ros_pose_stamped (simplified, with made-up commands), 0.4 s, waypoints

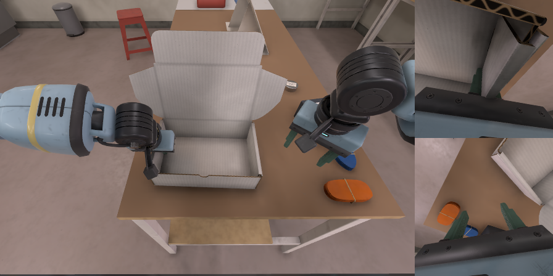R 452 -226 127, 13 -4 -99, 62 78 5, 70. L 530 138 20, 36 -2 -93, 4 100 -1, 9. Base. Head 0 52. Camera 207 0 485, 62 0 -78, 0 -100 0
right_pose: {position: {x: 0.4523, y: -0.2265, z: 0.1268}, orientation: {x: 0.330, y: 0.941, z: 0.003, w: 0.069}}
right_gripper: {position: 0.0701}
left_pose: {position: {x: 0.5301, y: 0.1381, z: 0.0195}, orientation: {x: 0.018, y: 0.983, z: -0.007, w: 0.184}}
left_gripper: {position: 0.0094}
base: {forward: 0.0000, left: 0.0000, turn_left: 0.000}
head: {pan: -0.002, tilt: 0.901}

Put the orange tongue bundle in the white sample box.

right_pose: {position: {x: 0.4228, y: -0.3155, z: 0.1165}, orientation: {x: 0.584, y: 0.811, z: -0.002, w: 0.025}}
left_pose: {position: {x: 0.5309, y: 0.1377, z: 0.0124}, orientation: {x: 0.019, y: 0.981, z: -0.007, w: 0.193}}
left_gripper: {position: 0.0088}
base: {forward: 0.0000, left: -0.0001, turn_left: 0.000}
head: {pan: -0.002, tilt: 0.902}
